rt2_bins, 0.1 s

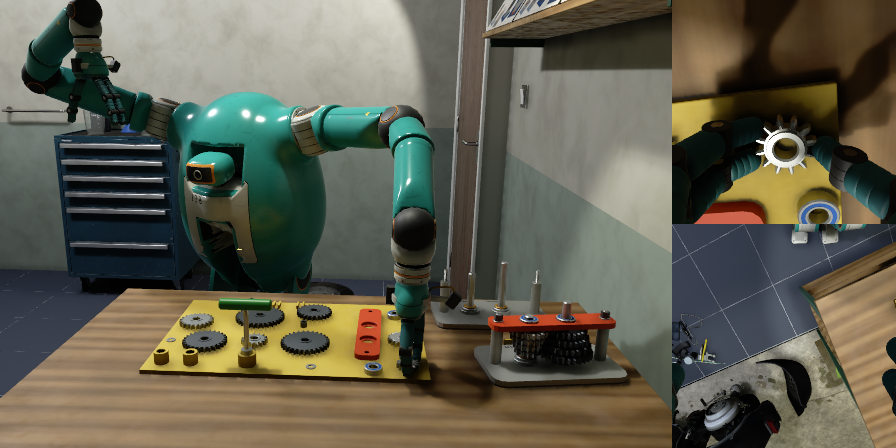R 315 -198 402, 0 0 -100, 0 100 0, 126, tips 0 -75 146, 12 74 147, -12 74 147. L 431 629 25, -1 0 -100, 98 22 -1, 32, tips 0 27 145, 12 -21 146, -12 -22 146. Base. Camera 1348 933 507, -87 -42 -24, -44 90 1

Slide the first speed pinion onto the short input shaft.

0 128 128 128 128 128 128 0 128 128 128 128 128 128 128 128 128 128 128 128 128 128 128 222 128 128 128 128 128 128 128 128 128 128 128 128
